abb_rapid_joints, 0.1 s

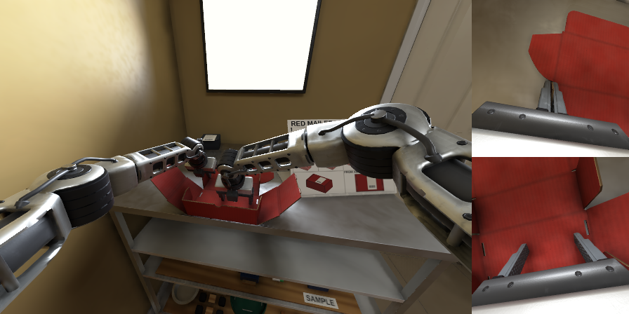R joints 107 2 -125 72 -88 59 84, 575 -17 878, 41 -9 -91, -21 -98 0, 89. L joints 88 10 -96 39 -98 52 21, 719 104 893, 55 -12 -82, -22 -98 0, 2. Torso joints 351. Base. Camera 129 -2 1256, 90 -2 -43, -3 -100 0
T_ROB_R: MoveAbsJ [106.9,1.6,-125.2,72.0,-87.9,59.0,83.6], vmax, fine, tool0;
T_ROB_R: g_MoveTo 89.5;
T_ROB_L: MoveAbsJ [87.6,9.6,-95.7,38.8,-98.4,51.7,21.4], vmax, fine, tool0;
T_ROB_L: g_MoveTo 2.4;
Set_torso [350.6];
Set_base [0.0,0.0,0.0];

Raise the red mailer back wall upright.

T_ROB_R: MoveAbsJ [104.9,1.3,-125.9,70.8,-88.1,57.9,83.2], vmax, fine, tool0;
T_ROB_L: MoveAbsJ [88.2,10.2,-95.7,39.8,-98.1,52.7,21.6], vmax, fine, tool0;
T_ROB_L: g_MoveTo 3.2;
Set_torso [349.5];
